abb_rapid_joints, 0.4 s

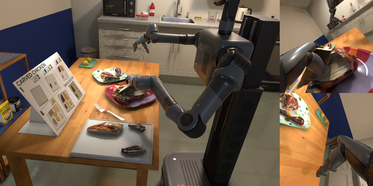R joints -32 69 27 121 35 -76 31, 405 -605 917, -18 -37 -91, 91 -42 0, 95, tips 17 -9 123, 29 103 125, 6 103 125, -18 102 121. L joints 33 33 -58 115 47 -33 2, 467 -139 831, 10 -47 -88, -30 82 -48, 27, tips 18 -30 122, 26 -75 125, 6 -73 124, -16 -80 120. Torso joints 579. Base. Camera 501 996 1411, -6 -88 -48, -100 4 5
T_ROB_R: MoveAbsJ [-32.2,69.0,27.4,121.1,34.8,-76.3,31.0], vmax, fine, tool0;
T_ROB_R: g_MoveTo 94.8;
T_ROB_R: Set_thumb [16.9,-8.7,122.9];
T_ROB_R: Set_index [28.7,102.6,124.6];
T_ROB_R: Set_middle [5.6,102.6,124.7];
T_ROB_R: Set_ring [-17.6,102.5,120.7];
T_ROB_L: MoveAbsJ [33.0,33.2,-58.1,114.7,47.4,-32.8,2.2], vmax, fine, tool0;
T_ROB_L: g_MoveTo 27.4;
T_ROB_L: Set_thumb [17.9,-29.8,121.9];
T_ROB_L: Set_index [26.0,-74.6,125.0];
T_ROB_L: Set_middle [5.6,-72.8,124.4];
T_ROB_L: Set_ring [-15.5,-79.8,120.5];
Set_torso [578.9];
Set_base [0.0,0.0,0.0];

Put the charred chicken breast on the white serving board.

T_ROB_R: g_MoveTo 95.3;
T_ROB_R: Set_thumb [16.8,-8.7,122.9];
T_ROB_R: Set_index [28.9,102.6,124.7];
T_ROB_R: Set_middle [5.6,102.1,124.7];
T_ROB_R: Set_ring [-17.9,102.2,120.6];
T_ROB_L: MoveAbsJ [33.0,33.9,-58.2,115.1,48.5,-31.7,1.2], vmax, fine, tool0;
T_ROB_L: g_MoveTo 45.6;
T_ROB_L: Set_thumb [17.5,-15.7,123.2];
T_ROB_L: Set_index [27.2,-83.9,125.0];
T_ROB_L: Set_middle [5.6,-82.3,124.7];
T_ROB_L: Set_ring [-16.2,-89.2,120.5];
